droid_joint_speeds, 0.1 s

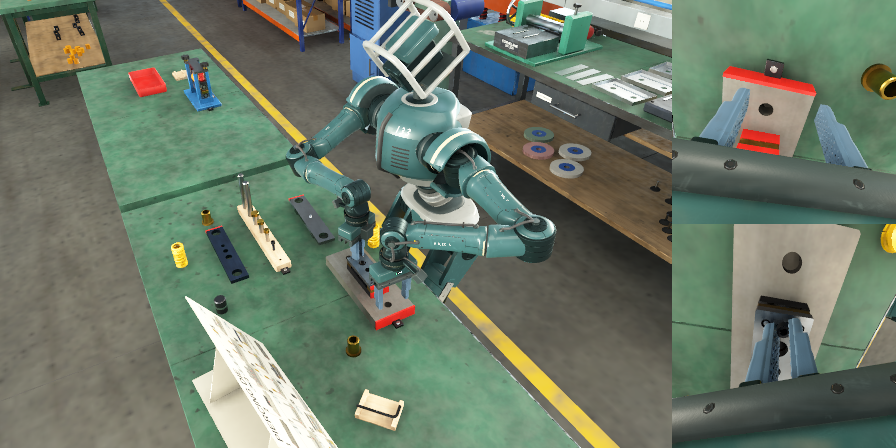R joints 73 -11 -83 89 -106 100 164, 313 142 88, -2 -1 -100, -92 -40 2, 12. L joints 72 85 -78 127 85 -86 -48, 330 351 100, 0 0 -100, 100 0 0, 66. Torso joints 383. Base. Camera 860 1150 1067, -34 -72 -61, -89 46 -4

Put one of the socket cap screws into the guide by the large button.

[0.00, 0.00, 0.00, 0.00, 0.00, 0.00, 0.00, 0.76, 0.00, 0.00, 0.00, 0.00, 0.00, 0.00, 0.00, 0.40, 0.000, 0.000, 0.000, 0.00]
